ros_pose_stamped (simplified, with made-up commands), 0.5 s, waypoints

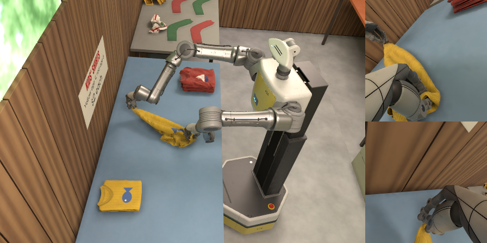R 786 -363 93, 0 0 -100, 39 -92 0, 0, tips 21 62 128, 29 62 137, 5 45 129, -11 52 132. L 451 -109 18, -4 6 -100, -61 79 7, 0, tips 19 -49 129, 19 -64 134, 6 -62 133, -11 -63 131. Base. Camera 877 1109 1590, -19 -64 -74, -97 23 4
right_pose: {position: {x: 0.7863, y: -0.3633, z: 0.0926}, orientation: {x: 0.980, y: 0.201, z: 0.002, w: 0.001}}
right_gripper: {position: 0.0000}
right_thumb: {thumb_x: 0.0210, thumb_y: 0.0618, thumb_z: 0.1277}
right_index: {index_x: 0.0287, index_y: 0.0621, index_z: 0.1366}
right_middle: {middle_x: 0.0053, middle_y: 0.0450, middle_z: 0.1293}
right_ring: {ring_x: -0.0113, ring_y: 0.0516, ring_z: 0.1316}
left_pose: {position: {x: 0.4514, y: -0.1085, z: 0.0180}, orientation: {x: 0.324, y: -0.945, z: -0.033, w: 0.010}}
left_gripper: {position: 0.0000}
left_thumb: {thumb_x: 0.0187, thumb_y: -0.0488, thumb_z: 0.1294}
left_index: {index_x: 0.0194, index_y: -0.0641, index_z: 0.1338}
left_middle: {middle_x: 0.0059, middle_y: -0.0617, middle_z: 0.1326}
left_ring: {ring_x: -0.0115, ring_y: -0.0627, ring_z: 0.1314}
base: {forward: 0.0000, left: 0.0000, turn_left: 0.000}

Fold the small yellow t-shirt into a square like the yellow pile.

right_pose: {position: {x: 0.7864, y: -0.3633, z: 0.0923}, orientation: {x: 0.980, y: 0.201, z: 0.002, w: 0.001}}
right_thumb: {thumb_x: 0.0234, thumb_y: 0.0866, thumb_z: 0.1097}
right_index: {index_x: 0.0198, index_y: 0.0327, index_z: 0.1225}
right_middle: {middle_x: 0.0053, middle_y: 0.0445, middle_z: 0.1289}
right_ring: {ring_x: -0.0113, ring_y: 0.0524, ring_z: 0.1316}
left_pose: {position: {x: 0.4529, y: -0.1095, z: 0.0164}, orientation: {x: 0.325, y: -0.945, z: -0.034, w: 0.010}}
left_thumb: {thumb_x: 0.0226, thumb_y: -0.0795, thumb_z: 0.1117}
left_index: {index_x: 0.0215, index_y: -0.0387, index_z: 0.1230}
left_middle: {middle_x: 0.0058, middle_y: -0.0510, middle_z: 0.1291}
left_ring: {ring_x: -0.0115, ring_y: -0.0598, ring_z: 0.1314}
base: {forward: 0.0001, left: 0.0002, turn_left: 0.000}
